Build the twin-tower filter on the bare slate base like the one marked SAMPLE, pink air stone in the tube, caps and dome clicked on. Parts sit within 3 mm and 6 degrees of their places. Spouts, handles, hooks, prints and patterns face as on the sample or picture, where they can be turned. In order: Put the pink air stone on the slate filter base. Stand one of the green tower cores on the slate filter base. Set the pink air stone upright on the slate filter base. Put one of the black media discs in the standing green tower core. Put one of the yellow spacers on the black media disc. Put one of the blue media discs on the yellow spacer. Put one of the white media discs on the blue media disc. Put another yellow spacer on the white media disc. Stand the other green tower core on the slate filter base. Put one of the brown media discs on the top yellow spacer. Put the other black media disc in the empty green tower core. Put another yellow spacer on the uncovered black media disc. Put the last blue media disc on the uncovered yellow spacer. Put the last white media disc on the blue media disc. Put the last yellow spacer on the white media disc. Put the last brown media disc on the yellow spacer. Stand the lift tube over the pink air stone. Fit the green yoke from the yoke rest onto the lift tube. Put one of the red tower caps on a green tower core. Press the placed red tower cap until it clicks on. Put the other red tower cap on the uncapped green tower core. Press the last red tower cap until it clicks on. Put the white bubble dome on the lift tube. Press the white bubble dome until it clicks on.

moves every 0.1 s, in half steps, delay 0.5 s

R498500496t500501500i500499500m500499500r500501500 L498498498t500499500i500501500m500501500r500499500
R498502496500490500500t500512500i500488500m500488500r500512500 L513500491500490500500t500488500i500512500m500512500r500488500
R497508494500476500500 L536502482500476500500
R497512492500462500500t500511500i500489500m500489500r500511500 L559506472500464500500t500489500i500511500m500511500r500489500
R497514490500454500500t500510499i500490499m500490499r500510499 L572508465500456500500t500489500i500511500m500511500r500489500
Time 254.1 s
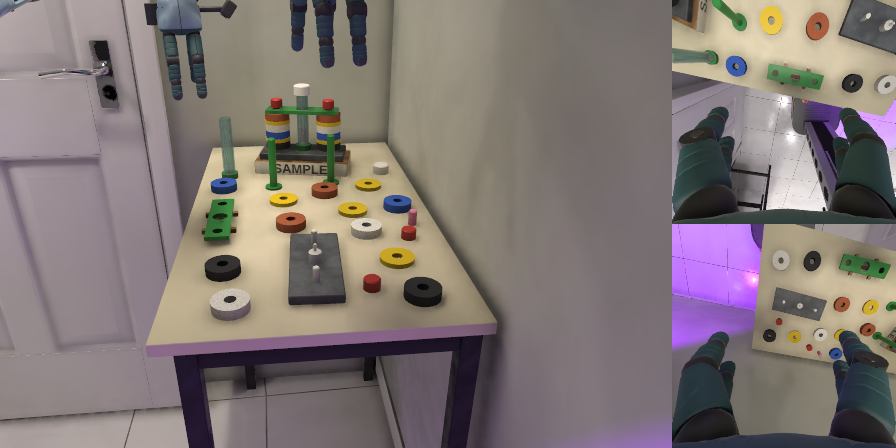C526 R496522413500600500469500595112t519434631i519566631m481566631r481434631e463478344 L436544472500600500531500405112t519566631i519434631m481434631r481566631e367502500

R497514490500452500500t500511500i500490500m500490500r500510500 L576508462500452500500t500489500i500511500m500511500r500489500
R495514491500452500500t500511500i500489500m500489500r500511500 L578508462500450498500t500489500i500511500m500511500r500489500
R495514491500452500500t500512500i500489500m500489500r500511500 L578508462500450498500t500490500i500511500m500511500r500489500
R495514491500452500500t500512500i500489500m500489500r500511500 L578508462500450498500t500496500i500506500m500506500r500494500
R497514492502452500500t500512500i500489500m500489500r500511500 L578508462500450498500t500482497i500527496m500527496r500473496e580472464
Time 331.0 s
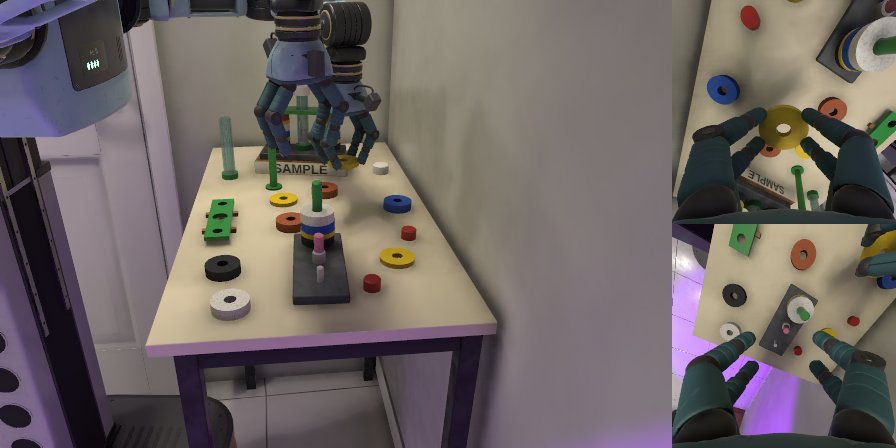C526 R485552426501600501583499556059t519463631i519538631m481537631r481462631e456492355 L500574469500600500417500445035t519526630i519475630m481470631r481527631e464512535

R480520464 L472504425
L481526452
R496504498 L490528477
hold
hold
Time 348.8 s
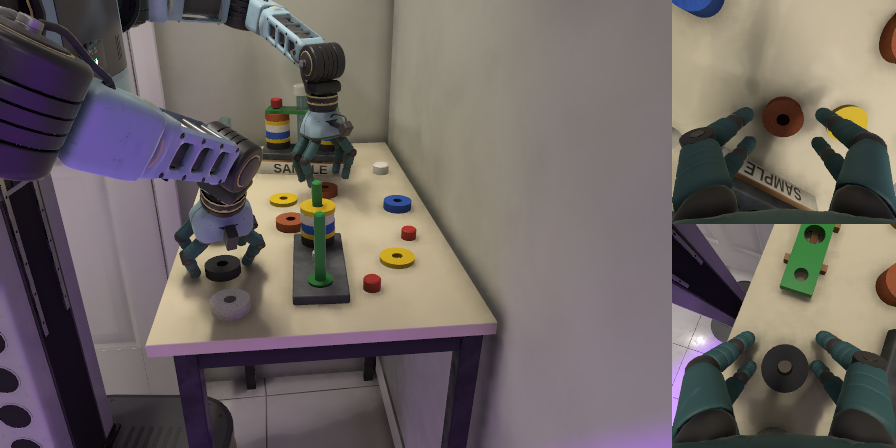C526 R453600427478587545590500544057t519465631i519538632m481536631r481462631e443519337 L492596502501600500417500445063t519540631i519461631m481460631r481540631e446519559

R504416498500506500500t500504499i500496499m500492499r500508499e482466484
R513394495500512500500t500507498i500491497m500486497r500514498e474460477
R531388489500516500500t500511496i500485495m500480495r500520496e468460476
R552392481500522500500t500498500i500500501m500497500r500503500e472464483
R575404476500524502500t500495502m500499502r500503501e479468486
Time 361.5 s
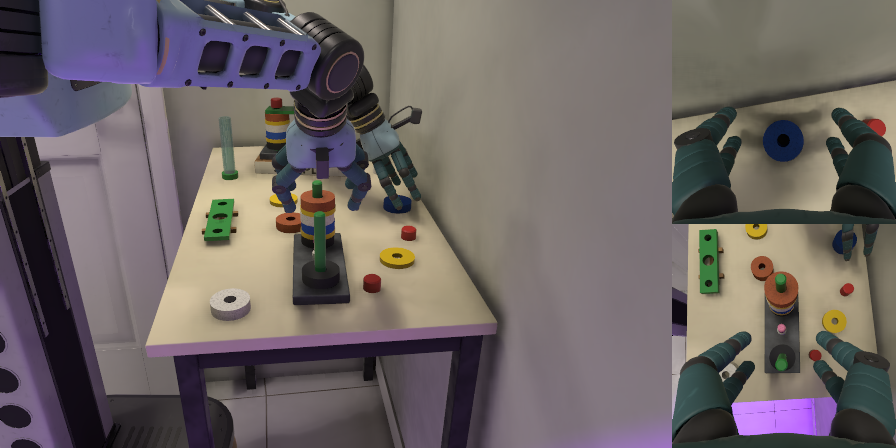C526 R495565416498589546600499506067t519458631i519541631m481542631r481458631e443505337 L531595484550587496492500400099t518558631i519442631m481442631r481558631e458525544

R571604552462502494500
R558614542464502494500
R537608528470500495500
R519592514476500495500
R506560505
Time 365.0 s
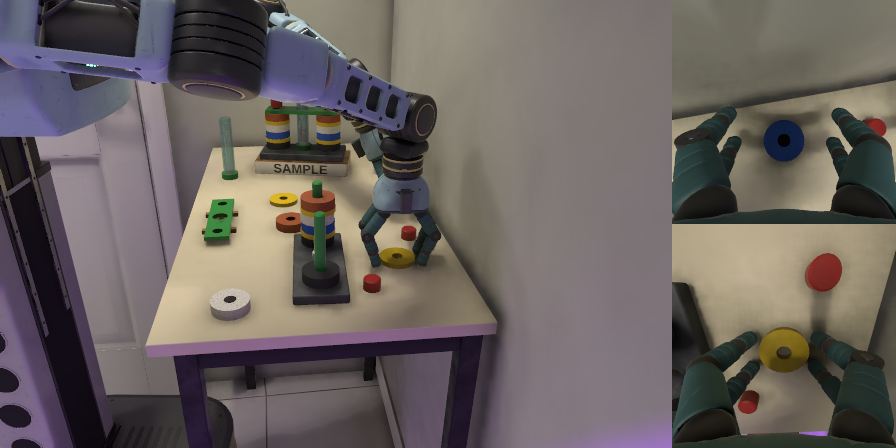C526 R523603434500600500600500506051t519466631i519533631m481534631r481465631e469519388 L531595485550587496492500400099t518558631i519442631m481442631r481558631e458525544

Rt500505500i500495500m500495500r500505500
Rt500501500i500498500m500495500r500505500
Ri500501500m500495500r500505500
Rt500503499i500496499m500496499r500504499
Rt500507498i500491498m500491498r500509498
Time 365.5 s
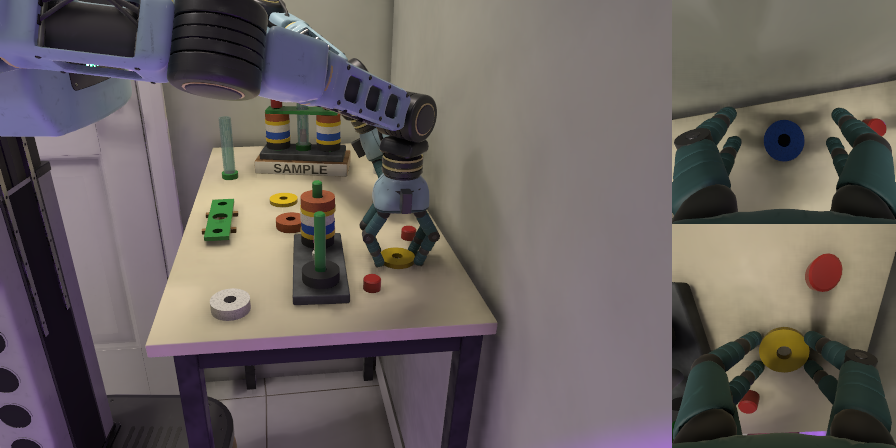C526 R523603434500600500600500506041t519470631i519528631m481530631r481470631e469519387 L531595485550587496492500400099t518558631i519442631m481442631r481558631e458525544

Ri500490498
R496492500r500509498
R496468500
R496432500
R498396498
R491378493e497428474
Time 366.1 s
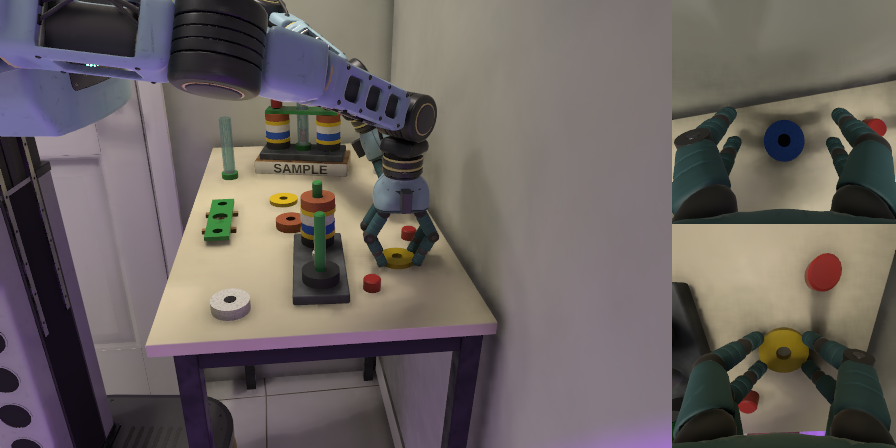C526 R523603434500600500600500506037t519472631i519526631m481527631r481473631e469519388 L531595485550587496492500400099t518558631i519442631m481442631r481558631e458525544

R479372486
R459380471
R436396455
R418414439
R405432429
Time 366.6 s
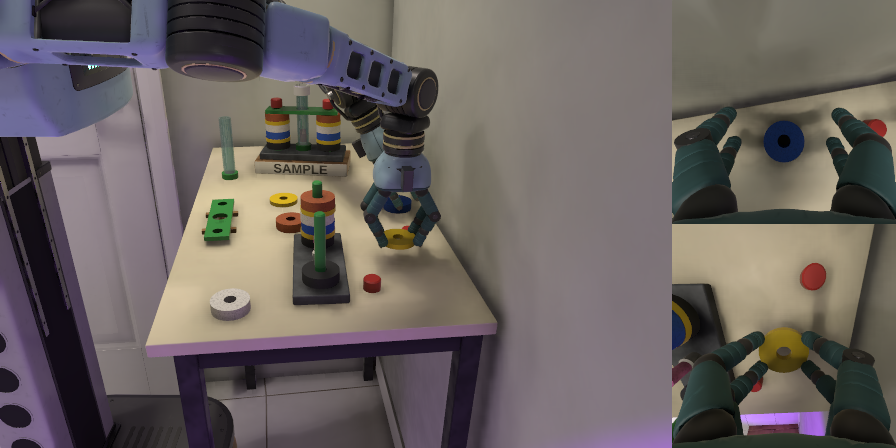C526 R523589433500600500600500506037t519472631i519526631m481527631r481474631e469510383 L531595485550587496492500400099t518558631i519442631m481442631r481558631e458525544

R397450425500498502500
R394470422e438472401
R405496431
R431524450
R459536473
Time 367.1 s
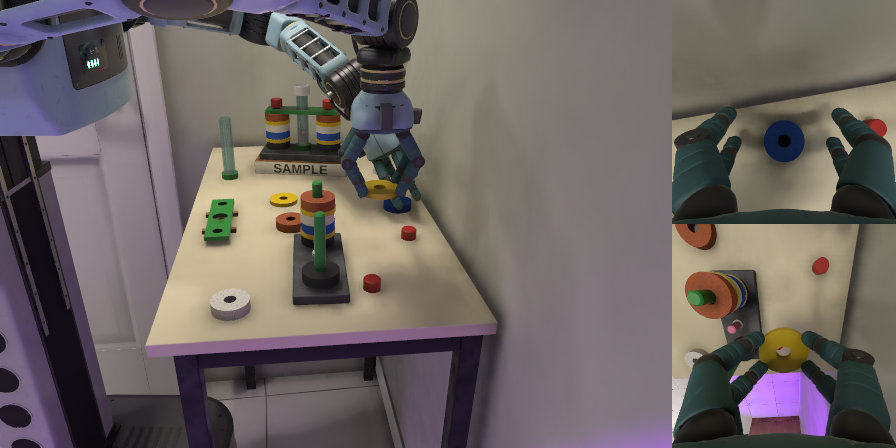C526 R510568424501600500600499506037t519472631i519526631m481527631r481474631e462495366 L531595485550587496492500400099t518558631i519442631m481442631r481558631e458525544

R481528488
hold
hold
R496500500
hold
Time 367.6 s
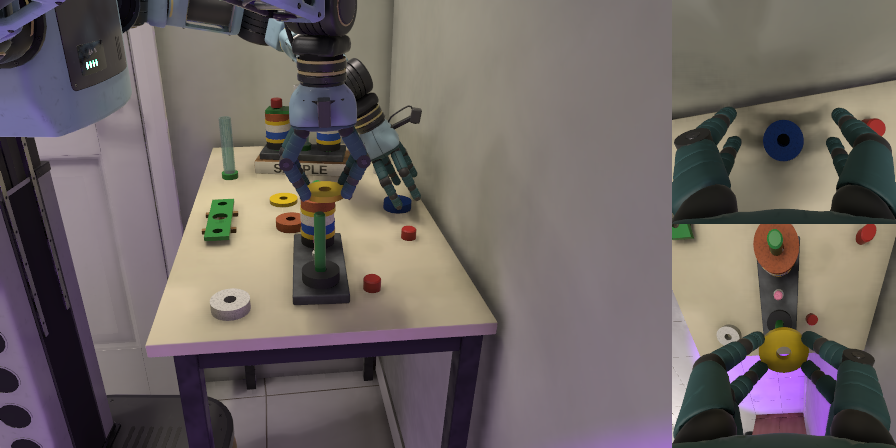C526 R494568412501600500600499507037t519473631i519526631m481527631r481474631e452493350 L531595484550587496492500400099t518558631i519442631m481442631r481558631e458525544

R498502500
R500508502
R500516502
R498524502
R498534500
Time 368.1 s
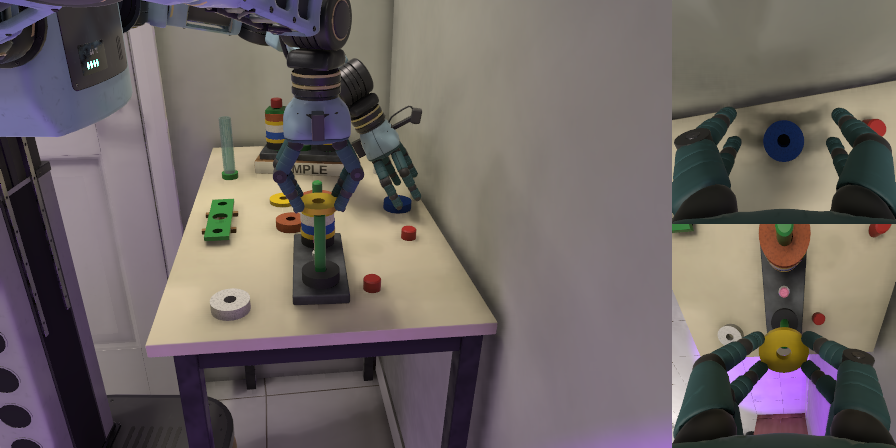C526 R493569411500600500600500507037t519473631i519526631m481527631r481474631e452494349 L531595484550587496492500400099t518558631i519442631m481442631r481558631e458525544

R498556500
R498578500
R498596500e522536518
R498598500
R498576500
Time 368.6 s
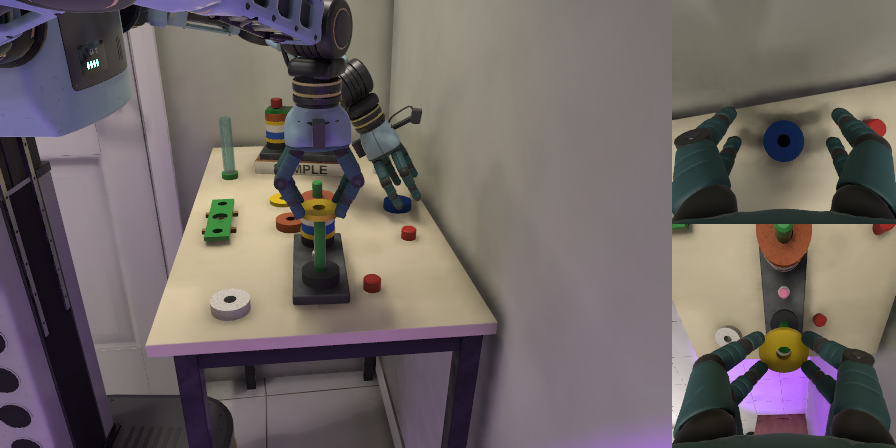C526 R493573412500600500600500507037t519473631i519526631m481527631r481474631e453495350 L531595485550587496492500400099t518558631i519442631m481442631r481558631e458525544

R496548500
R496522500
hold
R498502500
hold
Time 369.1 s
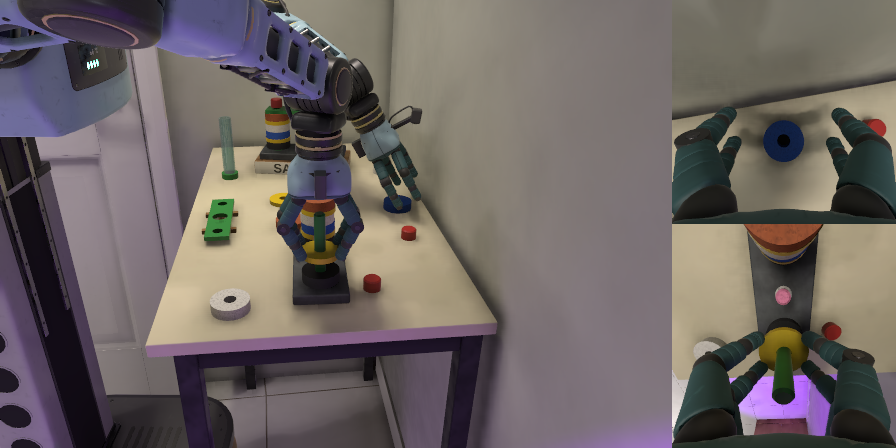C526 R493591411500600500600500507037t519473631i519526631m481527631r481474631e457502353 L531595485550587496492500400099t518558631i519442631m481442631r481558631e458525544

hold
R498500500t500502500i500495499m500496499r500504499 L498518500t500488500i500511500m500511500r500488500
R498498500t500501500i500501500m500501500r500501500 L498534500500498500500
Rt500498500i500502500m500502500r500498500 L498536502t500489500i500511500m500511500r500489500
R498494500t500496500i500504500m500504500r500496500 L498522502t500489500i500511500m500511500r500489500
R498470500t500489500i500512500m500510500r500488500 Lt500489500i500511500m500511500r500489500
R498440500t500489500i500514500m500511500r500487500 L498502500t500489500i500511500m500511500r500489500
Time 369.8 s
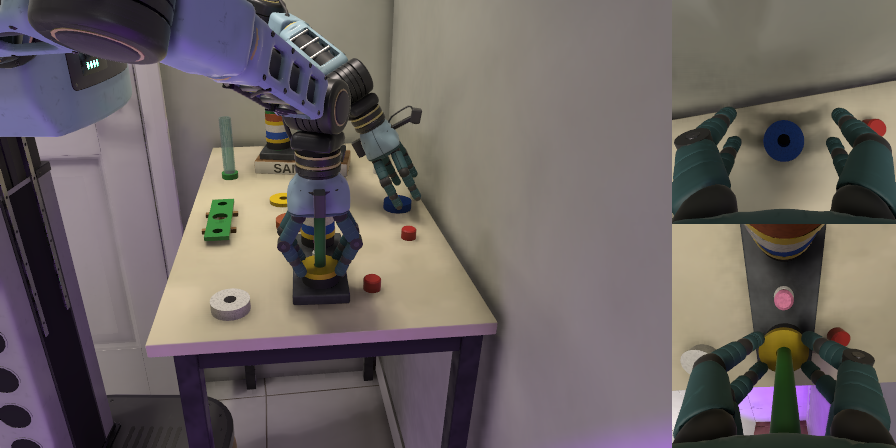C526 R493594411500600500600500507037t519473631i519526631m481527631r481474631e458504353 L531595485550587496492500400099t518558631i519442631m481442631r481558631e458525544

R498406500i500510500r500490500 Lt500489500i500511500m500511500r500489500
R500384498r500495500 Lt500488500i500512500m500511500r500488500
R516378486i500501500m500502500 Lt500488500i500512500m500512500r500488500
R534386467e476462483 Lt500494500i500512500m500512500r500488500
R556414444e481474488 Lt500495499i500506499m500500499r500500499
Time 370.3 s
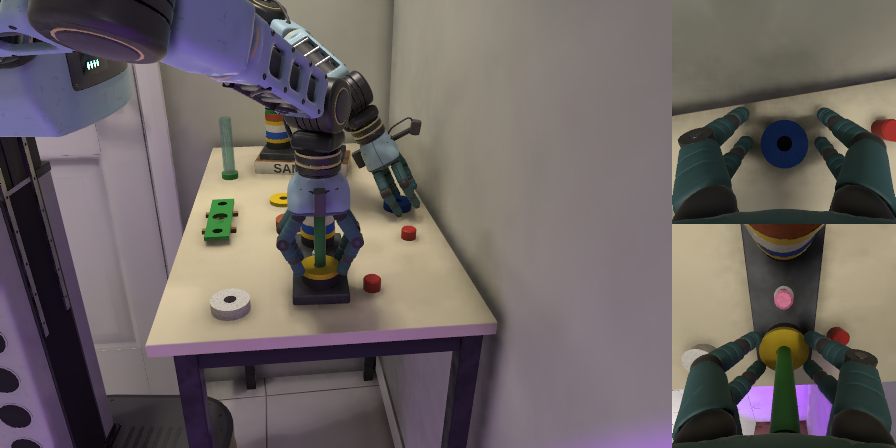C526 R493592411500600500600500507051t519465631i519533631m481534631r481467631e457502352 L531600485550587496493500400063t518538631i519459632m481459632r481541631e458527543

R577440424 L498496498t500499499m500502499r500498499
R588468413 L495476491500504498500t500496499i500505498m500507498r500492498
R592486407 L488452481500508498500t500493498i500510497m500514497r500485497
R593500405 L473432451500514500500t500489497i500515495m500520495r500480495
R588510409 L458428421500520500500
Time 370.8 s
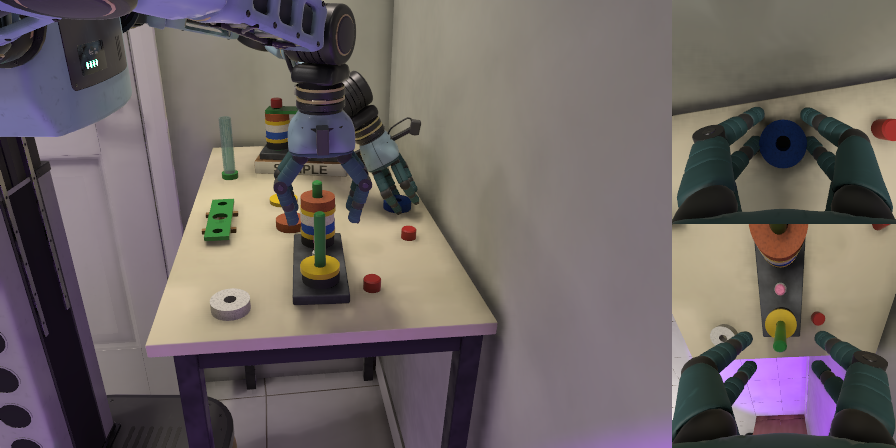C526 R496569408501600500600499507064t519460631i519540631m481540631r481460631e451494348 L531600485550587497493500400032t518524631i519475632m481467632r481531632e458527543

R570526427 L449430398500526500500m500519496r500481495
R550536449 L444436387500528500500t500499500i500503499
R525532473 L444438385500528500500e527474453
R509518489 L442440383500528500500
L440442383500528500500
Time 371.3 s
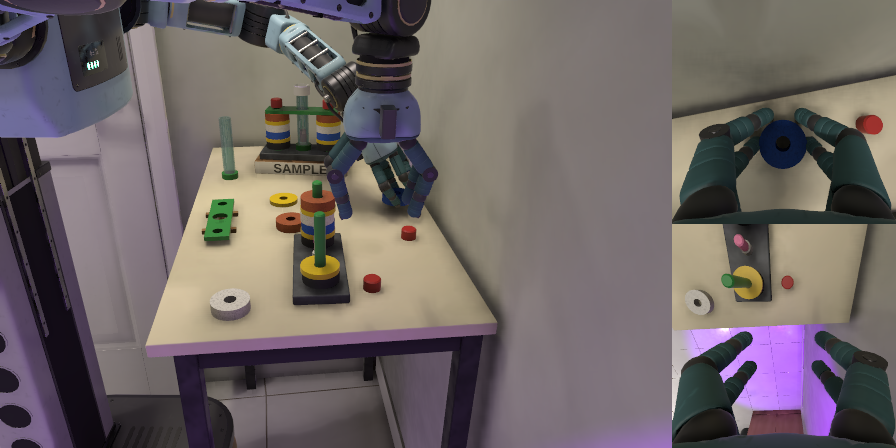C526 R515564390499600501600501507064t519460631i519540631m481540631r481460631e452497348 L529593480550586494488500401012t518514629i519486628m481468631r481530631e459524543

L440442383498528502500
L440442385498528502500
L442442383498530500500
L442442383500530500500
L440444383500528500500
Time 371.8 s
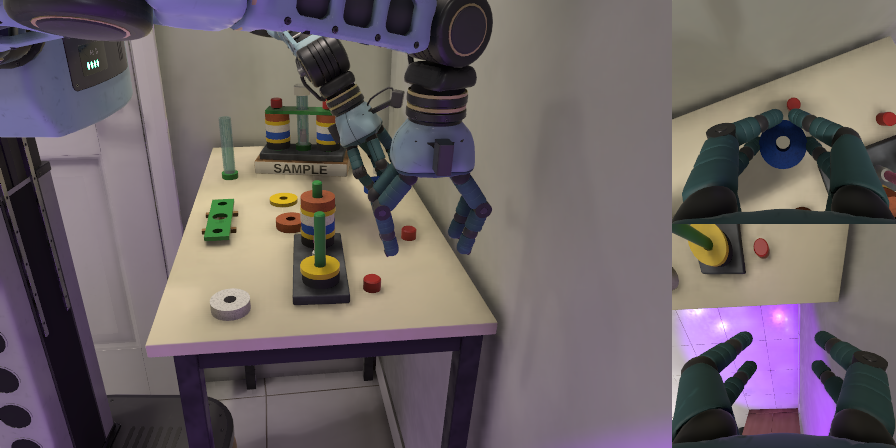C526 R524569381500600500600500507064t519460631i519540631m481540631r481460631e455500350 L518580456548586485469501405004t518512628i519491626m481468631r481530631e464519533

L440452383500528500500
L440466385498528500500
L451498408498524500500
L467524436498518500500
L481530468498512500500
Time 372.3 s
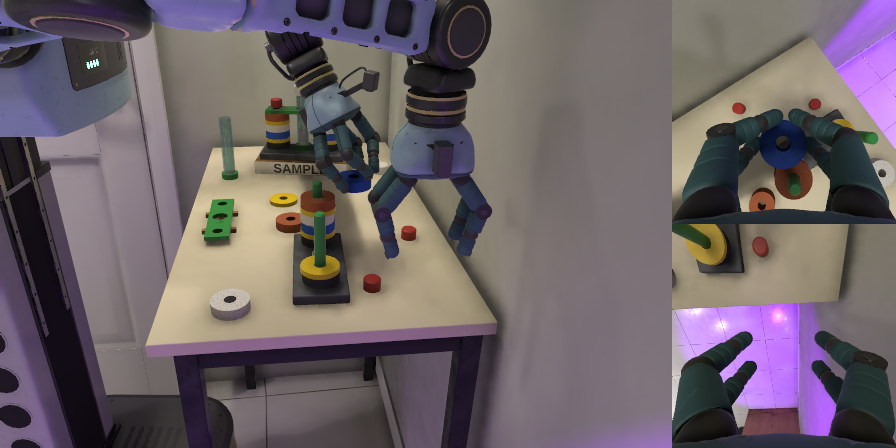C526 R524569381500600500600500507064t519460631i519540631m481540631r481460631e455500350 L506568431543587475449500414004t518512628i519491626m481468631r481530631e468514518

hold
hold
hold
hold
hold
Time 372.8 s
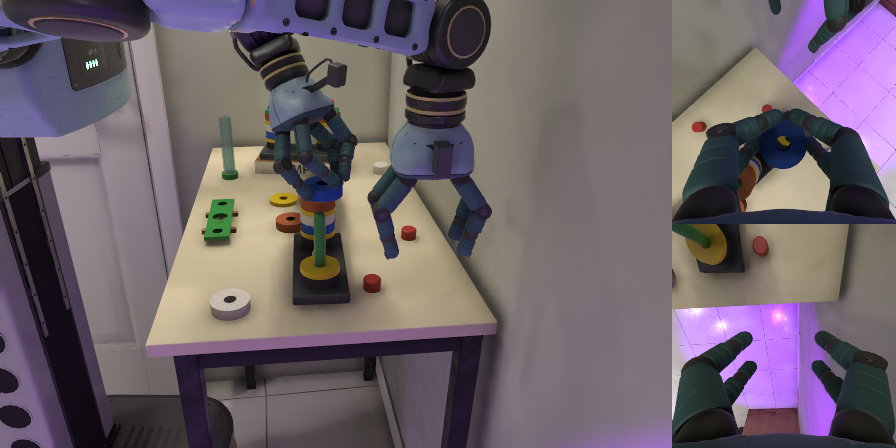C526 R524569381500600500600500507064t519460631i519540631m481540631r481460631e455500350 L496565410538587468436500423004t518512628i519491626m481468631r481530631e469515504

hold
R498498504 L498498504
R499498506
L498498504
hold
hold
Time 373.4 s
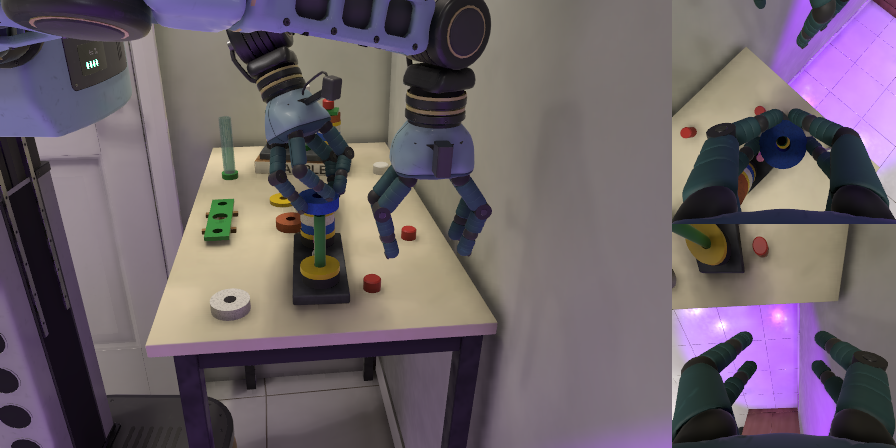C526 R524569381500600500600500507064t519460631i519540631m481540631r481460631e455500350 L495567409538586467434500425004t518512628i519491626m481468631r481530631e469515504

hold
L500506504
L500514504
L500524504
L500532504
L498552502
L498570502
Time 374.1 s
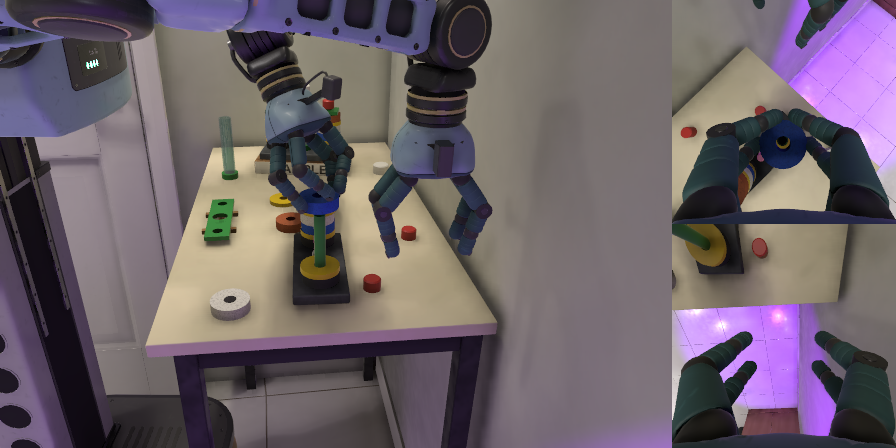C526 R524569382500600500600500507064t519460631i519540631m481540631r481460631e455500350 L495567409538586467434500425004t518512628i519491626m481468631r481530631e469515504

L498584502
L498586504
L498568504
L498544502
L498522502
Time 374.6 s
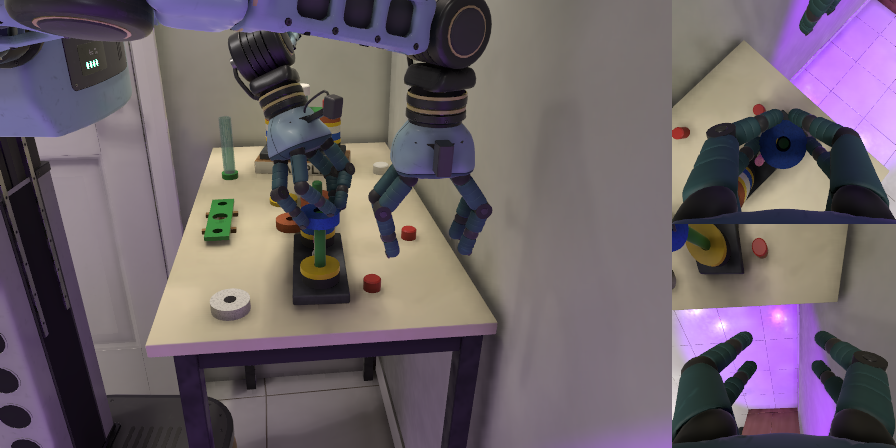C526 R524569382500600500600500507064t519460631i519540631m481540631r481460631e455500350 L496576409538586467434500425004t518512628i519491626m481468631r481530631e469519504

hold
hold
hold
hold
Lt500503501i500497502m500516497r500484496
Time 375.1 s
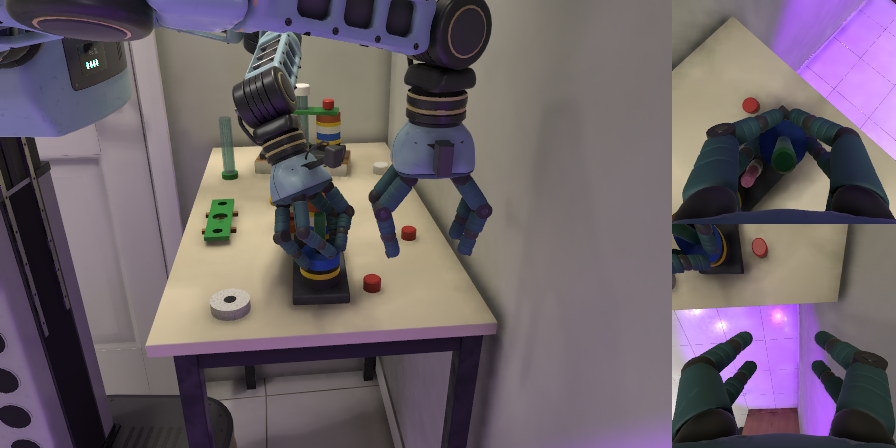C526 R524569382500600500600500507064t519460631i519540631m481540631r481460631e455500350 L496589409538586467434500425004t518512628i519491626m481468631r481530631e468526502

L498496502t500513503i500485504m500506499r500495499
Lt500525503i500472505m500494500r500507500
L498490502t500526502i500470503m500490500r500512500
L498466502m500489500r500512499
L498436502i500488500m500492500r500508500
L498400502t500503500m500497500
L495380508502500502500r500501500
